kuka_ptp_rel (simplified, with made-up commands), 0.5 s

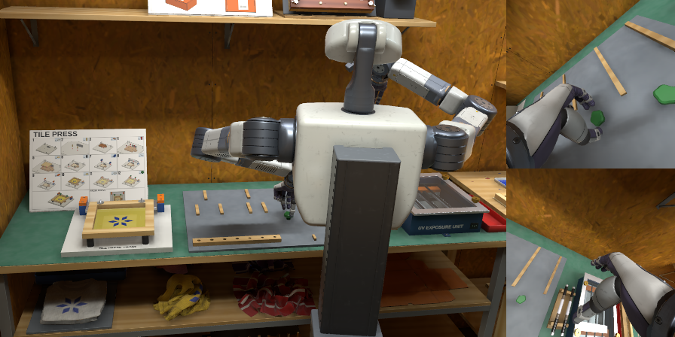R joints 91 33 -67 97 -119 95 -124, 612 -125 406, 0 0 -100, 100 0 0, 96, tips 15 -12 123, 21 106 124, 4 106 125, -13 107 122, -28 104 102. L joints 68 33 -101 101 29 -76 101, 551 125 48, 0 0 -100, -96 -29 0, 46, tips 15 -16 124, 23 -77 126, 6 -77 125, -10 -40 66, -22 -39 60. Torso joints 822. Base. Camera -1201 210 869, 93 3 -36, 4 -100 4

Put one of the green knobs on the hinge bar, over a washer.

L: PTP_REL {A1 -1.14, A2 -0.33, A3 -0.23, A4 -1.21, A5 -1.09, A6 0.95, A7 0.28}
L: GRIP(46.6)
